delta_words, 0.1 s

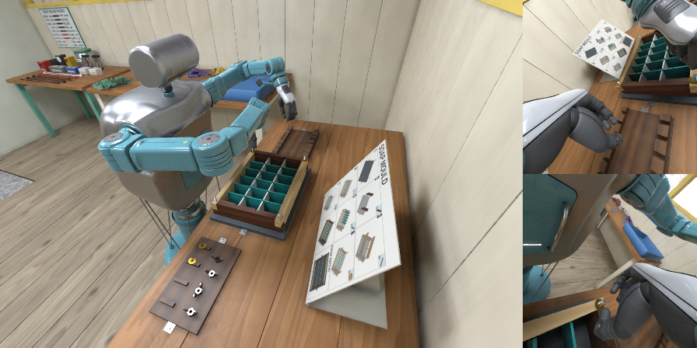R -76 539 872, 1 100 0, -27 1 96, 19, tips 17 23 107, 17 71 108, 6 44 74. L 81 490 1009, 0 100 0, -55 0 84, 18, tips 15 -30 124, 21 -63 126, 4 -63 125. Base. Camera 660, -4 63 78, 100 7 0

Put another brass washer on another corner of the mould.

R left 19 up 11 near 50 cw 6 open 1i500500500m500500500 L right 0 tipaway 0 open 1t500500500i500499500 B500500500
